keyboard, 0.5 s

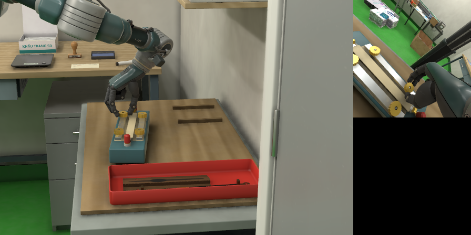R -155 541 1636, -2 100 1, -97 -1 -26, 23, tips 15 27 124, 24 66 125, 6 65 125, -10 40 66, -21 39 60. Base. Camera 623, 0 32 95, 100 0 0

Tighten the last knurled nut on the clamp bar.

> s1 e1 x18 thumb 1 7 -2 index 0 -3 -1 middle 0 -5 -1 ring 0 1 -1
